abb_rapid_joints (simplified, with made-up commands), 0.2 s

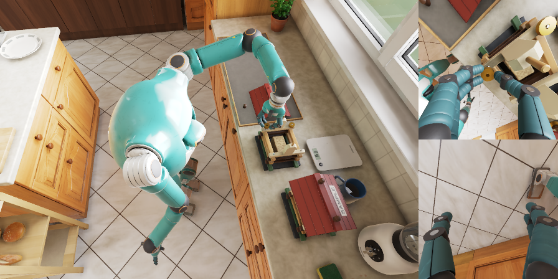R joints 34 1 143 67 164 54 -35, 2 -435 414, 1 0 -100, 0 100 0, 126, tips 0 -75 146, 12 74 147, -12 74 147. L joints 107 54 -72 100 -76 94 46, 457 103 1048, -1 0 -100, 92 -40 -1, 17, tips 0 19 145, 12 -16 147, -12 -16 147. Torso joints 464. Base. Camera 307 -484 1866, -9 49 -86, 98 18 0
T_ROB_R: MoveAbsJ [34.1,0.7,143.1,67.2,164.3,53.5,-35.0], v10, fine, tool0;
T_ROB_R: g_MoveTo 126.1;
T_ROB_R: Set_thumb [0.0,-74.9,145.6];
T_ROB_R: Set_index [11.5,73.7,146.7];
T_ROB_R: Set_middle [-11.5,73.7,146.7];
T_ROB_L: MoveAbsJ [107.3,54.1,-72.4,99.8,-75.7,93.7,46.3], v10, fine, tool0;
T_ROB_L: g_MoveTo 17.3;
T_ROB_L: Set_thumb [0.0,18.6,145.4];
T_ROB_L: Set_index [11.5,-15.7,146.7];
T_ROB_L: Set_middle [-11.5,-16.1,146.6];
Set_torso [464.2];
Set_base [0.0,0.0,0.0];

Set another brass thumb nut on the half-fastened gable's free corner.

T_ROB_R: Set_index [11.5,73.6,146.8];
T_ROB_R: Set_middle [-11.5,73.6,146.8];
T_ROB_L: MoveAbsJ [106.9,54.2,-72.6,99.7,-76.1,93.4,45.9], v30, fine, tool0;
T_ROB_L: g_MoveTo 1.8;
T_ROB_L: Set_thumb [0.0,11.0,143.1];
T_ROB_L: Set_index [11.5,-9.9,144.8];
T_ROB_L: Set_middle [-11.5,-10.1,144.6];
Set_base [-0.2,0.0,0.0];
